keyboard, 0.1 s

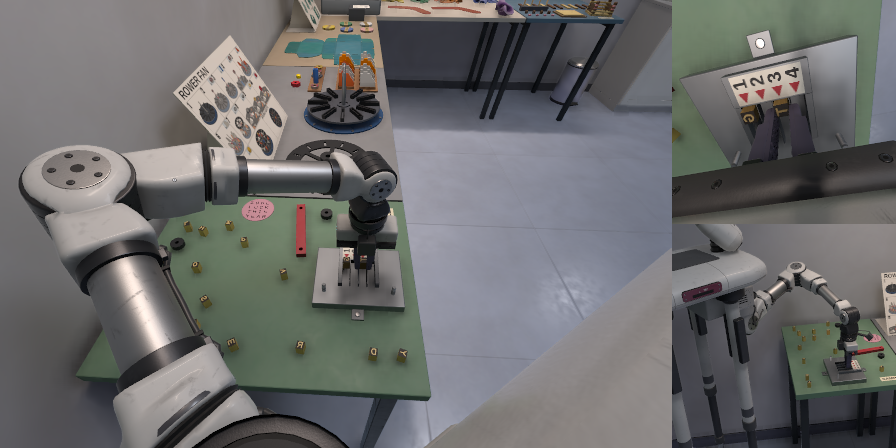R 58 527 396, 0 100 -1, 100 0 -5, 13. Base. Camera 574, 0 72 69, 100 0 0

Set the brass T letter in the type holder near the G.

> z10
